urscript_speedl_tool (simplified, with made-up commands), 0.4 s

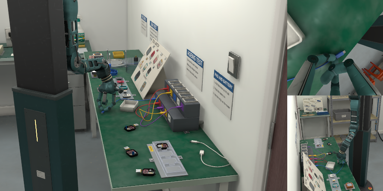R -203 764 1822, -18 94 -29, -90 -28 -33, 8, tips 0 -7 147, -18 -11 98, -7 4 148. Base. Camera 775, 0 35 94, 100 -1 0

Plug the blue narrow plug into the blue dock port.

speedl(in_tool([0.006, 0.007, -0.025, 0.00, 0.00, 0.00]), a=5)
rq_move(247)
set_thumb([0.000, 0.000, 0.000])
set_index([0.000, 0.000, 0.000])
set_middle([0.000, 0.000, 0.000])
set_base([0.000, 0.000, 0.000])
